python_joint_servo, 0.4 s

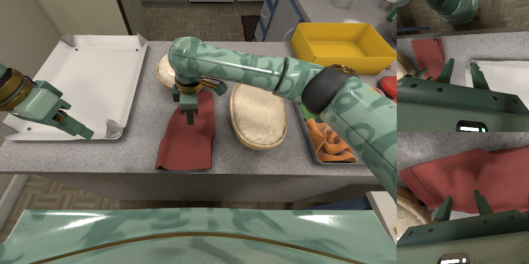R joints 75 7 -83 85 108 -113 23, 442 26 55, 0 1 -100, -100 -2 0, 50. L joints 56 79 -44 139 131 -105 72, 308 269 171, 0 -26 -97, 32 92 -25, 40. Torso joints 379. Base. Head 0 60. Camera 119 0 499, 50 0 -87, 0 -100 0
right.servo_j([1.318, 0.118, -1.441, 1.487, 1.878, -1.979, 0.398])
right.gripper.move(0.050)
left.servo_j([0.969, 1.380, -0.776, 2.418, 2.295, -1.831, 1.252])
left.gripper.move(0.040)
torso.move(0.379)
base.move(0.000, 0.000, 0.000)
head.move(0.002, 1.049)

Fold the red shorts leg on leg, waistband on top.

right.servo_j([1.247, 0.112, -1.452, 1.452, 1.783, -1.925, 0.325])
